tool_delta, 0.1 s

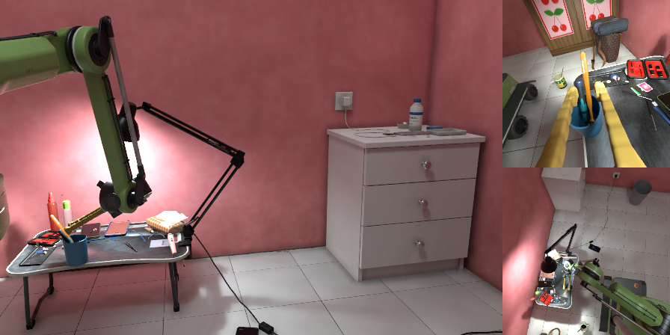R -618 492 1278, -87 46 -16, -17 3 98, 32. Camera 859, 0 23 97, 100 2 0

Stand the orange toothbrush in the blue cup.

R501501496
